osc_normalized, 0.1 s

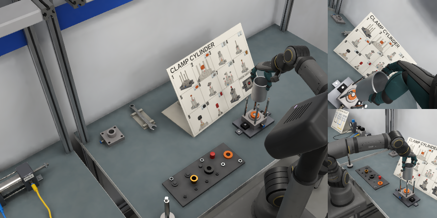R 383 -232 222, 0 -1 -100, 100 1 0, 50, tips 13 6 105, 20 68 105, 6 68 105. Base. Camera -277 667 1220, 56 -39 -72, -60 -80 -3

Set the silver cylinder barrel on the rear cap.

[0.000, -0.006, -0.110, 0.000, 0.000, 0.000, 0.13, 0.000, 0.000, 0.000, 0.000, 0.000, 0.000, 0.000, 0.000, 0.000, 0.000, 0.000, 0.000]
